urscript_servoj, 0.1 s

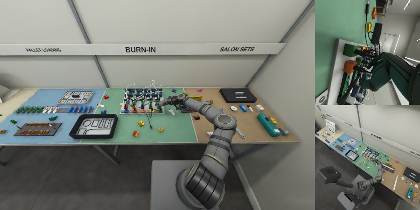R joints 42 82 68 80 -5 36 -151, 611 151 63, 69 41 -60, -47 88 6, 9, tips 15 24 91, 15 55 92, 5 36 62. Torso joints 548. Base. Head 0 48. Camera 19 159 698, 67 0 -74, 0 -100 0
servoj([0.7382, 1.4227, 1.1904, 1.3905, -0.0834, 0.6363, -2.6381])
rq_move(226)
set_thumb([0.015, 0.024, 0.091])
set_index([0.015, 0.055, 0.092])
set_middle([0.005, 0.036, 0.062])
set_torso([0.548])
set_base([0.000, 0.000, 0.0000])
set_head([0.0001, 0.8392])

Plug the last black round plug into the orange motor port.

servoj([0.7866, 1.3717, 1.2089, 1.4610, -0.0738, 0.6293, -2.6146])
rq_move(225)
set_thumb([0.015, 0.023, 0.091])
set_index([0.014, 0.055, 0.091])
set_middle([0.006, 0.037, 0.063])
set_base([0.000, 0.000, 0.0001])
